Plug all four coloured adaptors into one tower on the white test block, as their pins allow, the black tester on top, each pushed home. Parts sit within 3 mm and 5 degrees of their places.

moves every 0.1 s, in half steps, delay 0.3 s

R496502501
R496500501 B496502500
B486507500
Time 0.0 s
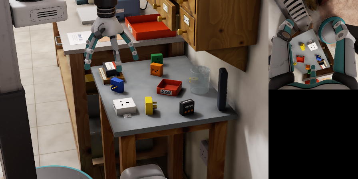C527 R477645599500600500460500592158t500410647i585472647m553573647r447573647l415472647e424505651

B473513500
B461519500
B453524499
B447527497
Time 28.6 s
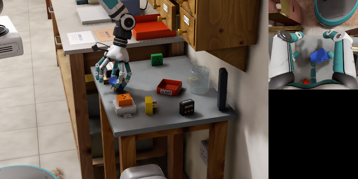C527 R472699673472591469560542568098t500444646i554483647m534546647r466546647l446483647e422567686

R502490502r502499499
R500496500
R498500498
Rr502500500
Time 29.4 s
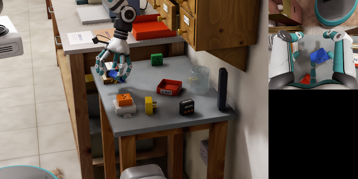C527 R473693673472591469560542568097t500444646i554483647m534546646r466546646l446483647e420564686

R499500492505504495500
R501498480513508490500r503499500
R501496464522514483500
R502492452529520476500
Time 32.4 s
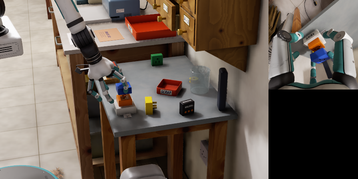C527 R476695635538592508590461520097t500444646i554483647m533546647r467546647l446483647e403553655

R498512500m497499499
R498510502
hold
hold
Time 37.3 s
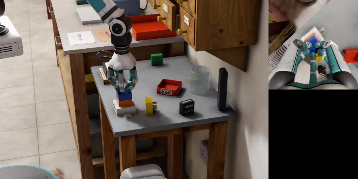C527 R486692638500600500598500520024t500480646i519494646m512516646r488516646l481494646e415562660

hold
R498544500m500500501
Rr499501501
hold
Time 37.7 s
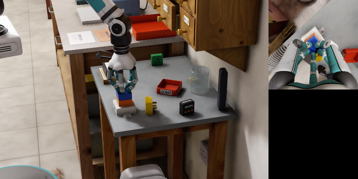C527 R486692638500600500598500520024t500480646i519494646m512516646r488516646l481494646e416563660

hold
R498534500l498500501
R498522500500500500500t500499502i502501502
R498502500l498500502
R500480500502504498500t500496501i504500501m502502501r497503501l496499501
R508466501507514493500t500492500i508498500m504505500r496505500l494498500
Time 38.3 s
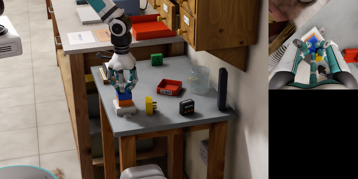C527 R486692638500600500598500519024t500480646i519494646m512516646r488516646l481494646e415562660

R514464502510526489500t500491499i509497499m505507500r495507500l492497499
R520474503516538486500t500490500i510496500m506509500r494508500l491497500
R528482504522548483500t500490500i510496500m507510500r494509500l490496500
R532488502524552483500t500490500i510496500m507510500r493510500l489496500
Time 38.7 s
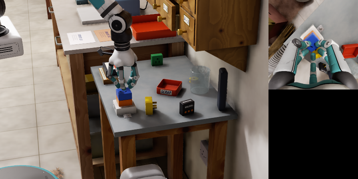C527 R489686638504600504600495509035t500473647i525493647m515520647r485521647l476492647e412559660

R534492501524552483500t500489500i511496500m507510500r493510500l488496500
R534494501524554483500t500489500i511496500m507510500r493510500l488496500
R532494500526554485500t500489500i512496500m507510500r493510500l488497500
R530496500526552485500t500489500i511496500m507510500r493510500l489497500
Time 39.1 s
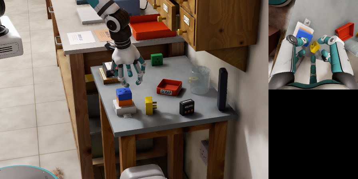C527 R496683639521596516594485469061t500461647i537488647m523531647r477531647l463488647e410559658

R531498498526552485500t500489500i511496500m507510500r493510500l489497500
R531500498526552487500t500488500i511496500m507510500r493510500l489496500
R531500496526552489500t500488500i512496500m507510500r493510500l488496500
R529504496526552489500t500489500i512497500m507509500r493509500l489496500
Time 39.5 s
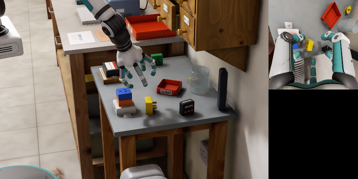C527 R504682639539589522571486431089t500447647i550484647m531543647r469543647l450484647e410559655

R527506496523552491500
R525510493521552493500t500496499
R523514493521552493500
R517520490521552495500
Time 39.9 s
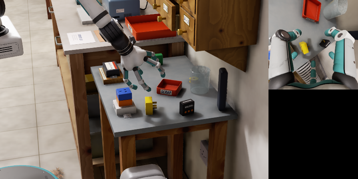C527 R512682638554582520537498407116t500434647i563480647m539553647r461553647l437480647e411561655

R513522490519550496500
R512522489516544498500
R507520491512536500500
R503516494508524499500
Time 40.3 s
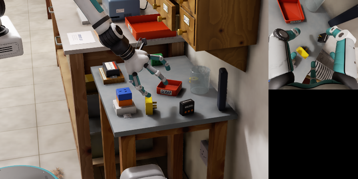C527 R517686635563577509498512401119t500432646i565480647m540554647r460554647l436479647e414563655

R500508498504514499500
hold
hold
hold
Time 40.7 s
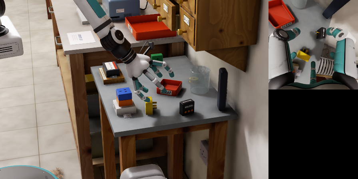C527 R518689633564577501479519404119t500432646i565480647m540554647r460554647l436479647e416565656

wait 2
R498512500
R498524500
R498538502502502500500
R496546501
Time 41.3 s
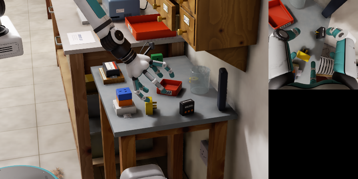C527 R519689633564577501479519404119t500432646i565480647m540554647r460554647l436479647e416565656

R496542501
R498534500t500505501i499500500r501500500l501500500
R498524500i496501500m498497500r502497500l504501500
R496514501t500507500i495501499m497496499r503496499l505502499
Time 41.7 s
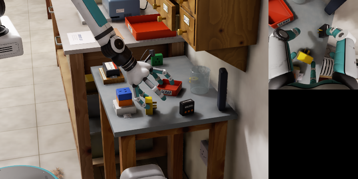C527 R519698633564577501478520405119t500432646i565480647m540554647r460554647l436479647e420571655

Rt500503500i492502500m495493500r505493500l508503500
R494504501t500505500i496501500m497497500r503496500l504502500
Rt500501500i495502500m497496500r503496500l505502500
Ri496501500m498497500r502497500
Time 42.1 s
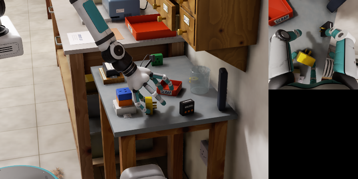C527 R518702633564577501478520405108t500439647i560481647m537551647r463551646l441481646e422573654

Rt500501500m498497500
Rt500500499i499500500m500499500r501499500l501500500
Rt500506499i492503499m495493499r505493499l509503499
Rt500512498i483506497m489485497r511485497l518506497
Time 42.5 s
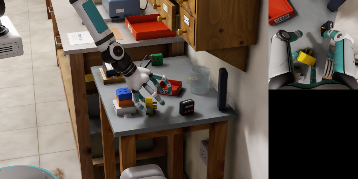C527 R518702633564577501478520405102t500440647i555482647m534547647r466547647l445482647e422573654

Rt500517498i477508495m486481495r514480495l524508495
Rt500498501i506498501m503505501r496501501l495501501
Rr491505501l489501501
Rr489507502l485500502
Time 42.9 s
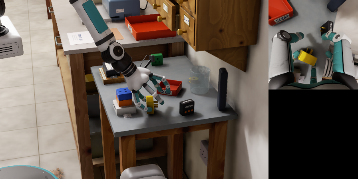C527 R518702633564577501478520405077t500451645i540487644m525534644r476542645l456481645e422573654

Rr491503500l490502500
Ri502499500m502502500r496500500l496502500
Rr500498500l501502500
R498498502l504500500
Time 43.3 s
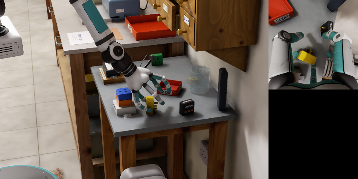C527 R518702633564577501478520405097t500444647i553483647m532545647r466548647l444481647e422573654

R498494502l504500500
R498482502r502498500
R496472501l503501500
R496464501
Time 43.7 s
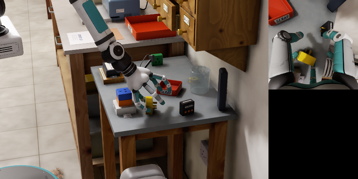C527 R518701633564577501478520405097t500444647i553483647m533546647r466547647l445482647e421572654

R498464500
R498472500
R496484501l502502500
Rr501498499
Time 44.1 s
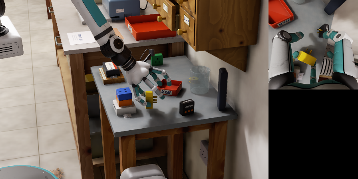C527 R518694633564577501478520405097t500444647i553483647m533546647r467546647l446482647e418568655

R498500502l501502499
hold
hold
hold
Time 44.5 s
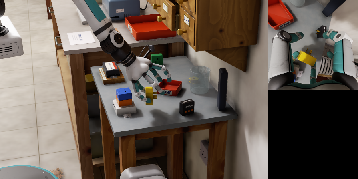C527 R518691633564577501478520405096t500444647i553483647m533546647r468546646l447482647e417566656

Rr499498500
hold
Rl500502500
R496502501
Rl500502501
hold
